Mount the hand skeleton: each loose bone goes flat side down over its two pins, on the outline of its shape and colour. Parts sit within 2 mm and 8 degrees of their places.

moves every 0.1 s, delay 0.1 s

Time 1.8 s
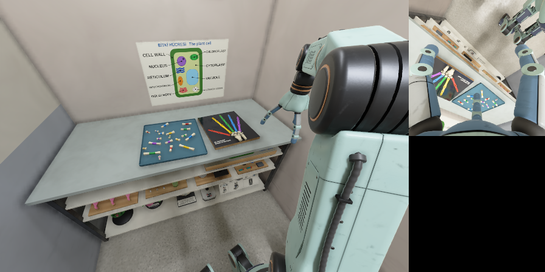C540 R582588367500600500415500447142t500418647i571541647m429541647e548518288

hold
B503501499
B511502495
B522504490
B533506485
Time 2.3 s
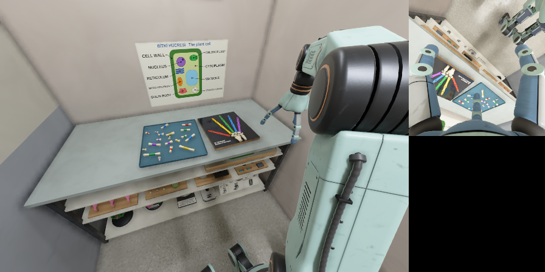C540 R582588367500600500415500447142t500418647i571541647m429541647e548518287

B542508481
B551509477
B556509474
B562510472
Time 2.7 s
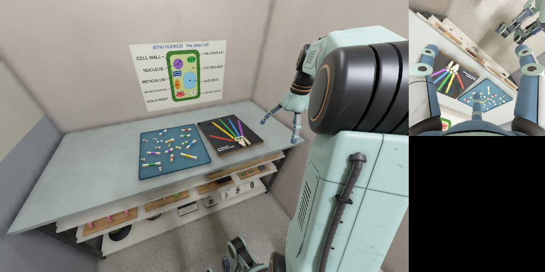C540 R582588367500600500415500447142t500418647i571541647m429541647e549518286

B564511471
B564511470
B564511470
B562510472
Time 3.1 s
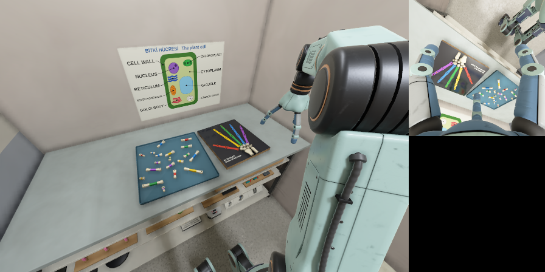C540 R582588367500600500415500447142t500418647i571541647m429541647e550518285

B557510474
B549509477
B541507481
B533505485
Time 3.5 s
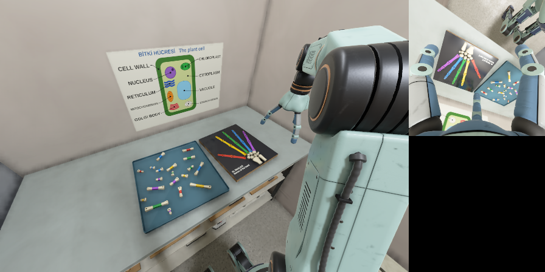C540 R583588367500600500415500447142t500418647i571541647m429541647e549518286

B523504489
B512503494
hold
hold
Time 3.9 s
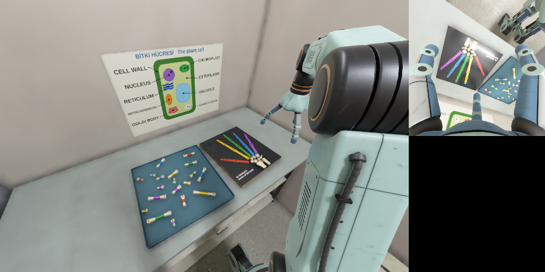C540 R583588367500600500415500447142t500418647i571541647m429541647e548518287

hold
hold
hold
hold
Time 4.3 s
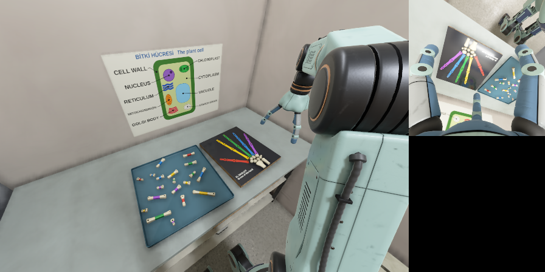C540 R582588367500600500415500447142t500418647i571541647m429541647e548518288

hold
R494495499t500512500i490494500m510494500
R485491498500501500500
R472491496500502500500t500510499i491495499m509495499
R461493494500503500500t500507499i491495499m509495499
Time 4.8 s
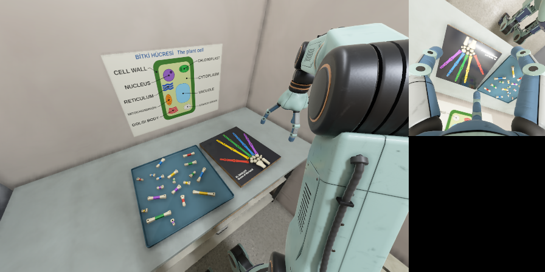C540 R578585366500600500414500448126t500429647i561535647m439535647e545517285

R450495492500504500500t500506500i490495500m510495500
R445497491500504500500t500506500i490494500m510494500
R442499490500504501500t500506500i491495500m509495500
R442500491500505501500t500507500i496497500m504497500
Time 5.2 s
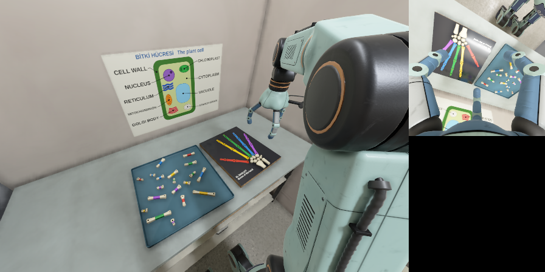C540 R556583363501600500412501453104t500437647i550529647m450529647e540514276

R442500491500505501500t500508500i497498500m503498500
R441500491500504501500t500499500i496498500m504498500
R442500491500504501500t500507500i483491498m517491498
R441502491500505501500t500503500i499500500m501500500
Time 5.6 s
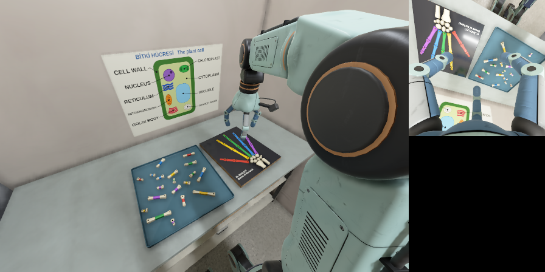C540 R533583360501600500409501459093t500443647i546527647m454527647e538513273

R442514492500505501500t500504500i500499500m500499500
R442528492499504501500i508504501m492504501
R443539492499504501500
R444547492500504501500
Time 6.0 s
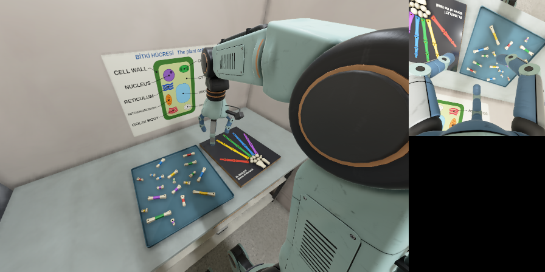C540 R504592355501600500406501466087t500447647i544525647m456525647e534515276

R453552493500503501500
R464556495500503502500
R476561497
R486558499500501501500
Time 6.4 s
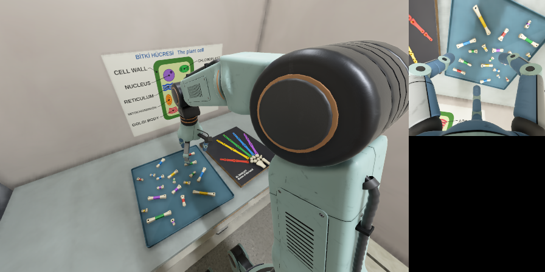C540 R486615352501600500404501471090t500447647i546526647m454526647e526519285

R493538500
R498516500
hold
hold
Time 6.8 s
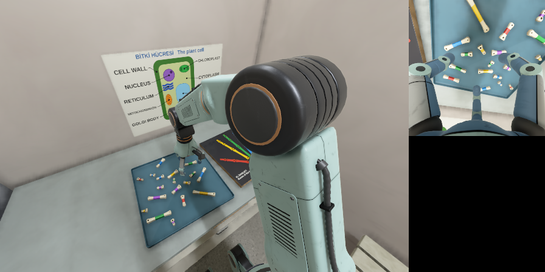C540 R483628352500600500404500471090t500447647i546526647m454526647e524522289

hold
R501502499500497500500t500506500i495497500m505497500
R503505496500494500500t500512500i490494500m510494500
R506509493500488500500t500512500i490494500m510494500
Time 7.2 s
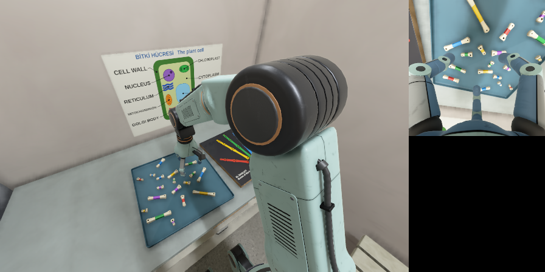C540 R483629352500600500405500468084t500450647i544525647m456525647e524522289

R509513490500482500500t500512500i489494500m511494500
R511517488500478500500t500512500i489494500m511494500
R512519487500475500500t500512500i489494500m511494500
R513519486500474500500t500512500i489494500m511494500
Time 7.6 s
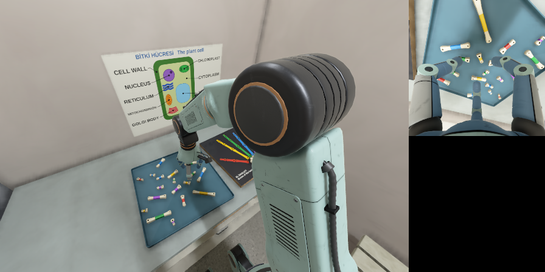C540 R487634348500600500415500447058t500464647i532518647m468518647e525521288

R513520485500474500500t500507498i491495497m509495497
R512520485500474500500t500504500i496498500m504498500
R512519486500474500500t500507497i490495496m510494496
R513519486500474500500t500515494i482490491m518490491
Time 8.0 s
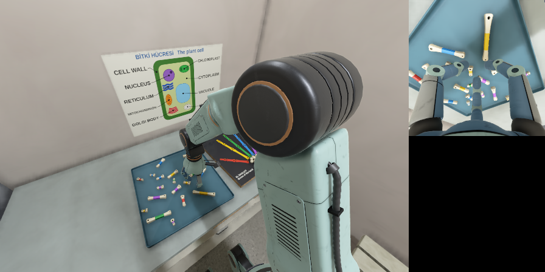C540 R492643341500600500443500418034t500475646i521512646m479512646e525521287

R512518486500476500500t500502500i497498499m503498499
R510515488500480499500t500494503i507504504m493504504
R508512491501484499500t500491504i511506506
R505509494500489500500
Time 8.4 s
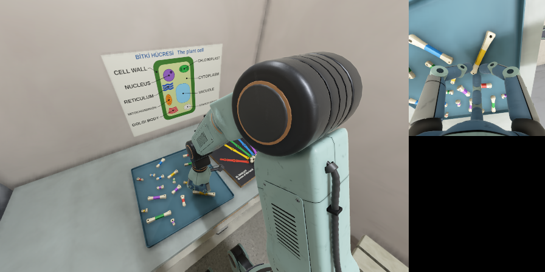C540 R497651335500600500475500403019t500480645i514509644m486508644e525521288

R503505497500493500500
R501503499
R500502500
hold
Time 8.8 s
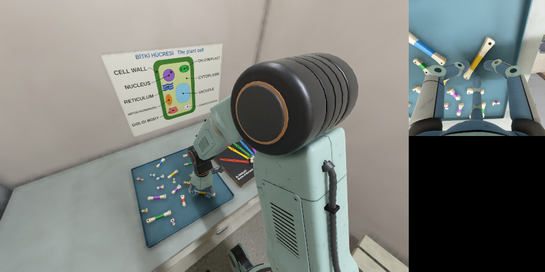C540 R499654334500600500487500401032t500476646i520512647m480512647e525521288

R500501500
hold
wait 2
R499503500
R499506500500501500500
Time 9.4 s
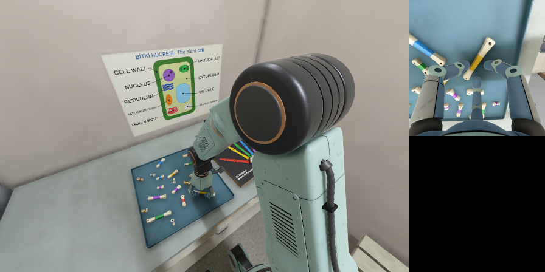C540 R499654334500600500487500401032t500476646i520512647m480512647e525521289

R499508500
R500509500
R500507500
R500505500
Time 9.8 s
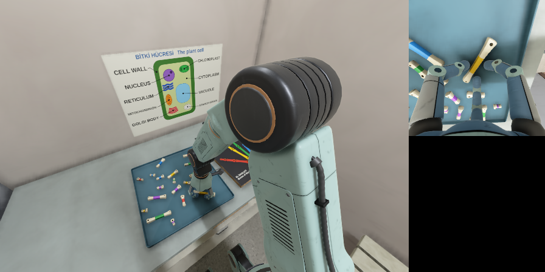C540 R499657334500600500486500401032t500476646i520512647m480512647e523523291

hold
hold
R500501500t500512500i490495500m509495500
Rt500503499i496498499m504498499
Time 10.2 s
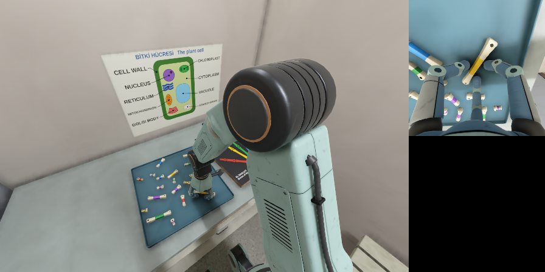C540 R499658334500600500486500401031t500476646i520512647m480512647e523523291

R500501500t500506497i491495496m509495496
Rt500506497i491495496m510494496
Rm508495497
R500499500
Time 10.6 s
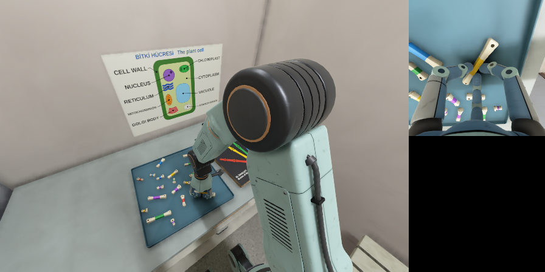C540 R499658334500600500486500401011t500484645i510507644m490506644e523523291

R500496500
R500493500
R500490500
R500488500
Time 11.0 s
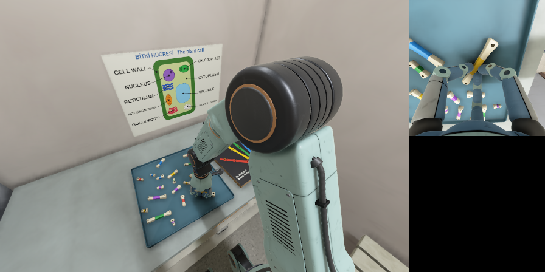C540 R499656334500600500486500401009t500484645i508507644m491506644e524522290

R500492500
hold
hold
R505487506499502500500
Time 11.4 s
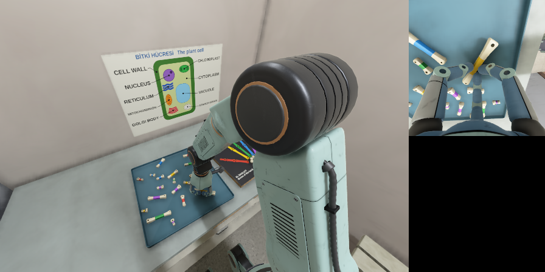C540 R499653334500600500486500401009t500484645i508507644m491506644e525521288

R511474512500504500500
R520474522500506500500
R529480533500509499500
R537487542500512499500
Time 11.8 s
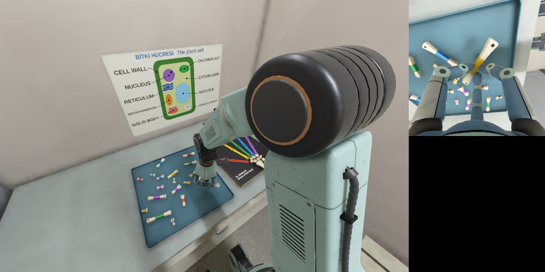C540 R505644341500600500479500402009t500484645i508507644m491506644e529519285

R541493547500513499500
R543497549500513499500
R543500548500514499500
R543502549500514498500
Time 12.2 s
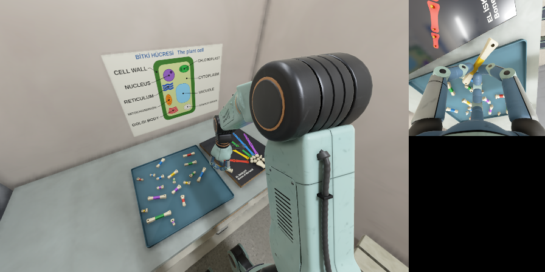C540 R525641364501600499458499409009t500484645i508507644m491506644e533524297

R544503550500514498500
R543504549500513499500
R540504545500513499500
R534504538501511499500
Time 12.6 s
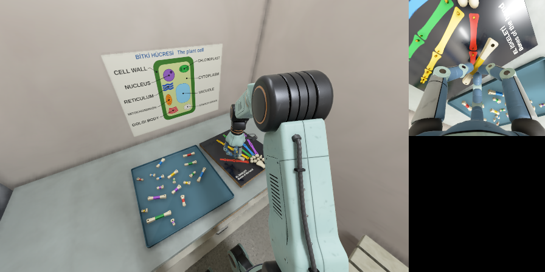C540 R542642382501600498442499419009t500484645i508507644m491506644e538531309

R527505531501508499500
R517505521501506499500
R510505512
R504503505500501499500
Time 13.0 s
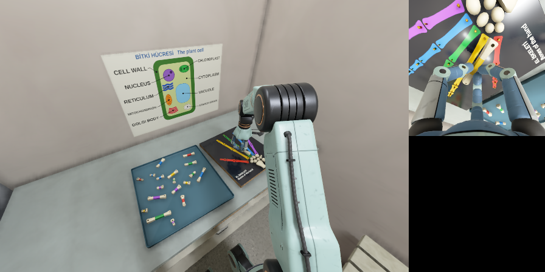C540 R553644394502600498433500426009t500484645i508507644m491506644e543539319

R501503502
R500502500501500500500
hold
hold
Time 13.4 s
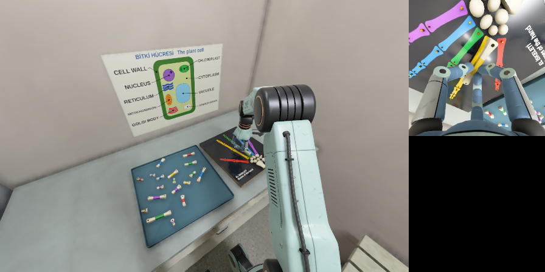C540 R554645395502600498432500426009t500484645i508507644m491506644e543541320

hold
R499505500499500500500
R499509501498500501500
R500511501498499501500
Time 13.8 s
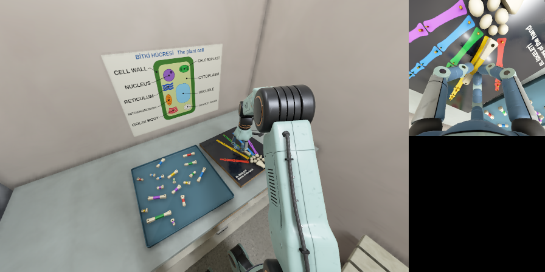C540 R553647395502600497432499426009t500484645i508507644m491506644e543542321

R500511500499499501500
R500510500
R500507500
R500506500
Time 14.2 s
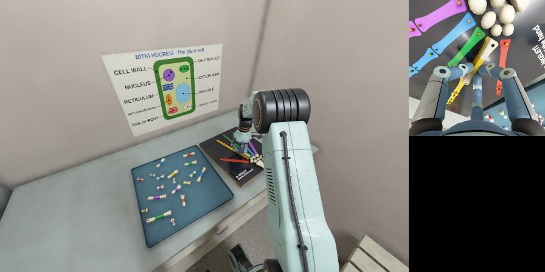C540 R553651395501600496433498426009t500484645i508507644m491506644e544544323

R500506500
R500505500
R500504500
R500503500
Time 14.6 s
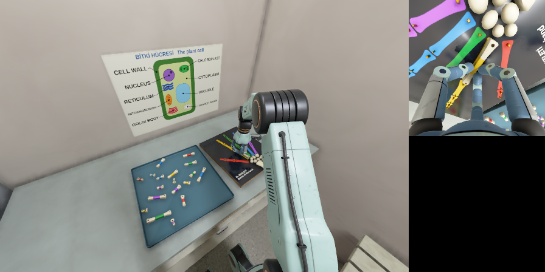C540 R553653395501600496433498426009t500484645i508507644m491506644e544545324

hold
hold
R500500500499500500500t500504499i500498499m501498499
Rt500499500i504501501m496501501
Rt500495501i510504503m491504503
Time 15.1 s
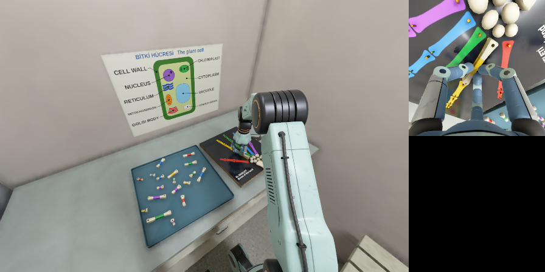C540 R553653395501600495433497426009t500484645i508507644m491506644e544545324

Rt500493501i511505503m489505503
Rt500494501i510504502m490505502
Rt500495501i505502501m495502501
Rm497501500
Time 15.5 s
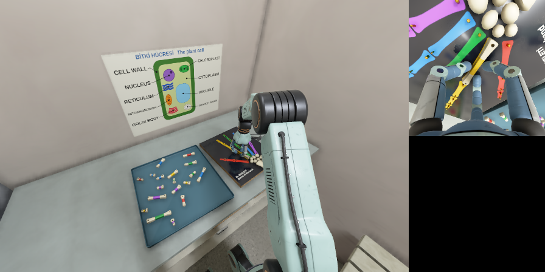C540 R553653395501600495433497426026t500479646i518511646m482510646e544545324

Rt500497501
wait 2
Rm501500501
R499500500
R499499499m501500500
R500497499
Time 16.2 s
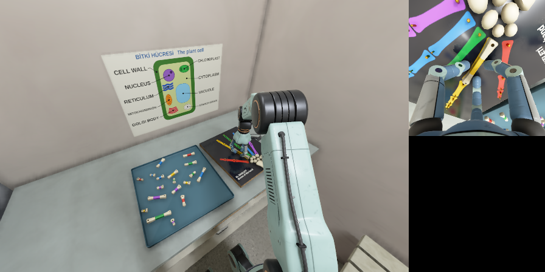C540 R553653395501600495433497426031t500476647i520512647m480511647e544545324

R500492500t500501500
R500487500
R498485498500502500500
R493483494500504500500
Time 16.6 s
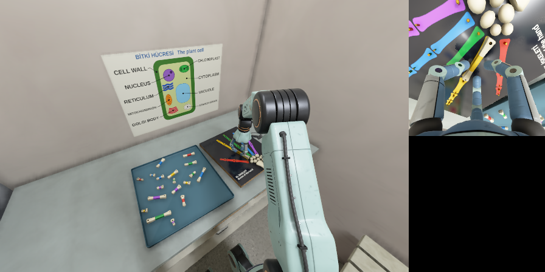C540 R553649395501600495433497426031t500476647i520512647m480511646e544543322

R484483486500509500500
R474486477500516500500
R466490470501521500500
R459494465501524500500
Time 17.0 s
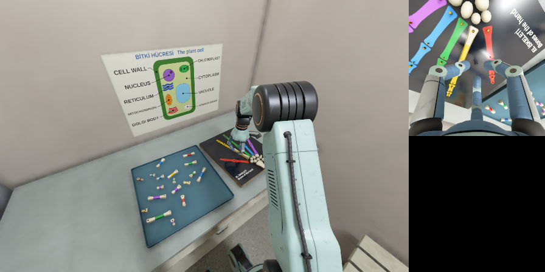C540 R544643387500600496420498440031t500476647i520512647m480511646e539534313

R455497461500526500500
R454499460500527501500
R455499461500527501500
R455499461500528500500
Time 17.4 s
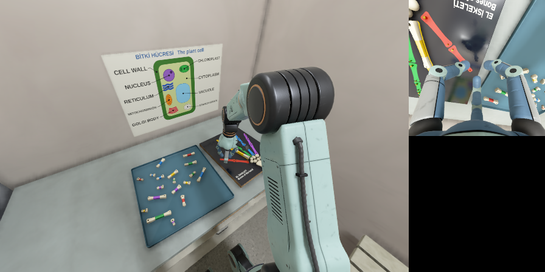C540 R527641373499600497405499470031t500476647i520512647m480511646e534528304

R455500461500527500500
R455500461500527501500
R455500460500528501500
R455500461499527500500
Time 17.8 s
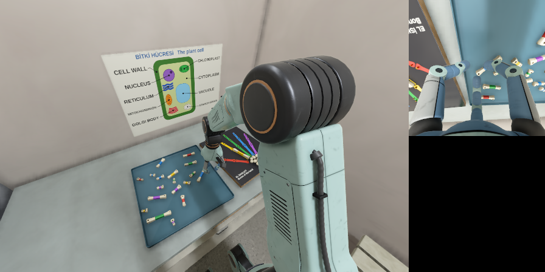C540 R507641355499600499401499511031t500476647i520512647m480511646e529522293

R454500461499527500500
R454500461500528501500
R454501461500528501500
R455504462499527500500
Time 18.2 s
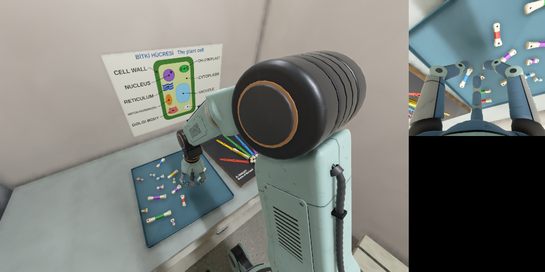C540 R485641336499600500416499555031t500476647i520512647m480511646e524520284

R454508461499527500500
R456510462499526500500
R460512466499524501500
R466513472500520501500
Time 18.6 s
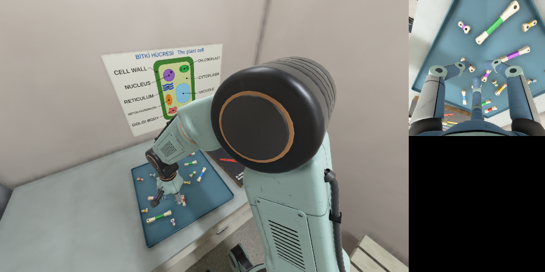C540 R465645319500600500444500583031t500476647i520512647m480511646e515522283

R476514480500514500500
R484515487499510500500
R492512494499505501500
R497507498
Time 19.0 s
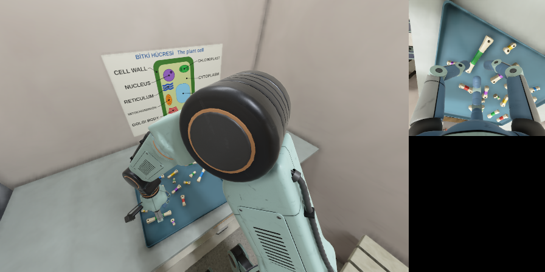C540 R456651311501600500462500592031t500476647i520512647m480511646e509525284

hold
R500501500
hold
hold
hold
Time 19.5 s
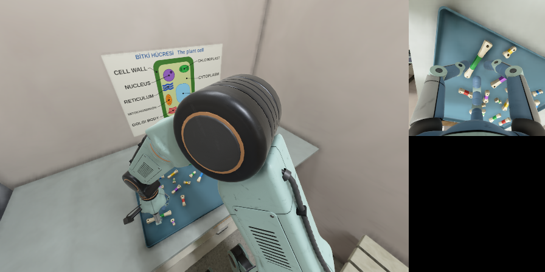C540 R455652311500600500462500592031t500476647i520512647m480511646e508526284

R502504502
R503509503500501500500
R502511502
R501511501
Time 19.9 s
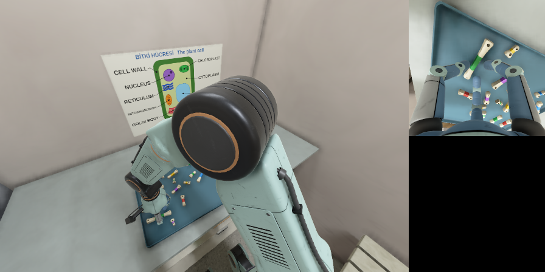C540 R456655312500600499463500593031t500476647i520512647m480511646e507527285

R500509500
R500507500
hold
hold
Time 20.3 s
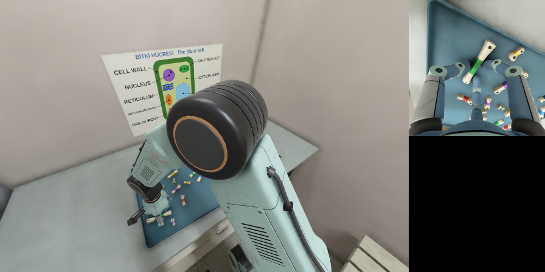C540 R456658312500600499463500593030t500477647i520512647m480511646e505528286

Rt500507500i494497500m505497500
R500500500t500502499i497499499m502499499
Rt500506498i493496497m506496497
Rt500507497i491495496m509495496
hold
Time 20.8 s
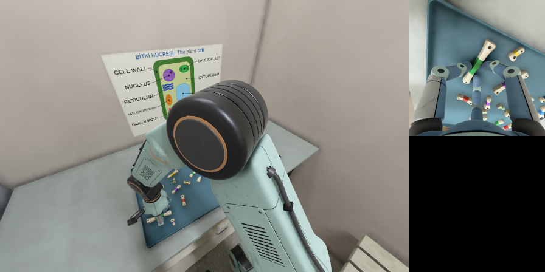C540 R456658312500600499463500593022t500481646i516509646m484509645e505528286

hold
R500497500
R500493500t500504499
R500489500i498498499
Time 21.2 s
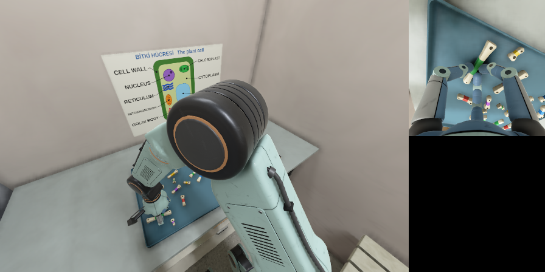C540 R456657312500600500463500593011t500484645i510507644m490507643e506527286

R501488500
R500492500t500504498i498497499m502497499
hold
R500500500
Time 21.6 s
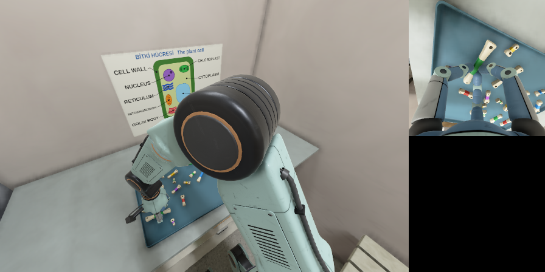C540 R456653312500600500463500593010t500485645i509507644m490507644e508526284

Ri498497499
R501498501500499500500m502497499
R505487504500497500500
R511476510500495500500
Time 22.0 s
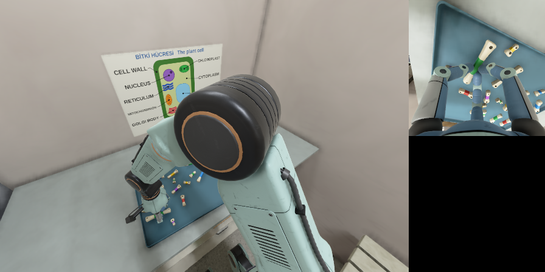C540 R457652312500600500461500592010t500485645i509507644m491507644e510525284

R523475519500489500500
R533481528500484500500
R541487536500480500500
R546492540500477500500
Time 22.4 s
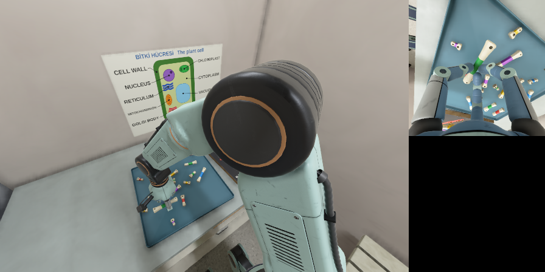C540 R468643322499600499445500583010t500484645i509507644m491507644e520520283

R549496542500475500500
R548499542501476499500
R549501543501476499500
R549501542500476499500
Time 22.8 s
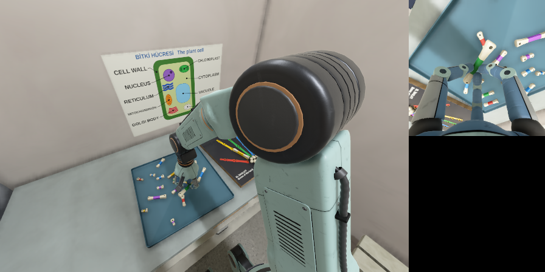C540 R489641340499600499419500558010t500484645i509507644m491507644e526520287

R549501542500475499500
R548501542501476499500
R548500542501476500500
R548500542500476499500
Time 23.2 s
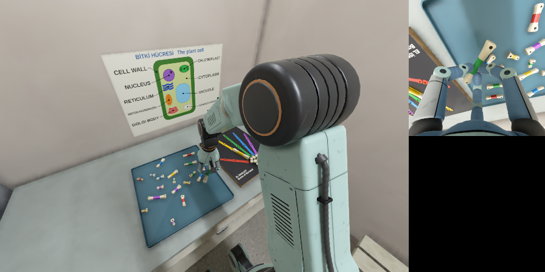C540 R511641358499600498403499525010t500484645i509507644m491507644e530523296

R547501542500476499500
R548502542500476499500
R549503542500476499500
R548505541500476499500
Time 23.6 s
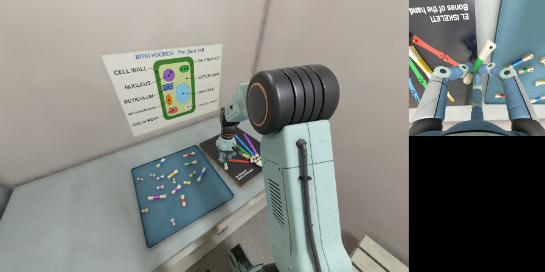C540 R532641376499600497401499489010t500484645i509507644m491507644e536530308

R547506541501476499500
R545507540501477499500
R538509534500480499500
R529510526500485500500
